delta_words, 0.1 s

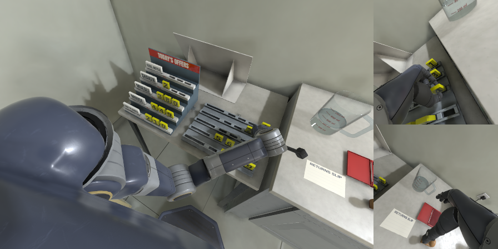R 542 351 158, 0 100 0, 53 0 85, 96, tips 15 -12 123, 21 106 124, 4 106 125, -13 107 122, -28 104 102. L 312 615 319, 1 100 3, -44 3 -90, 9, tips 15 -29 124, 15 -64 125, 7 -43 74, -10 -40 66, -22 -39 60. Base. Head 32 56. Camera 1471, 0 83 56, 100 0 0

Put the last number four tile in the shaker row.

R right 0 tipaway 0 L down 2 tipaway 0 open 1t500499500i500500500m500500500r500500500l501500499 B500500500 E499500
